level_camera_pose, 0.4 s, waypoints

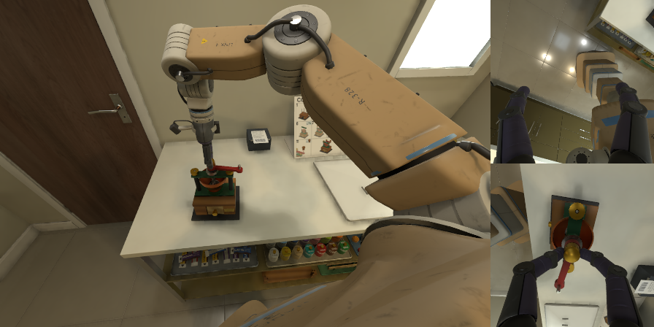R -109 364 417, 0 100 0, -13 0 99, 18, tips 0 -18 146, 0 17 146. L -414 149 -17, 0 100 0, 81 0 58, 126, tips 0 75 146, 0 -74 147. Base. Head -36 42. Camera 587, 0 67 74, 100 0 0
R473591354500600500487500599018t500500500i500500500 L396537246500600500581500558126t500500500i500500500 B500500500 E500500

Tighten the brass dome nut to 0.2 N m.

R473591354500600500478500598018t500498500i500502500
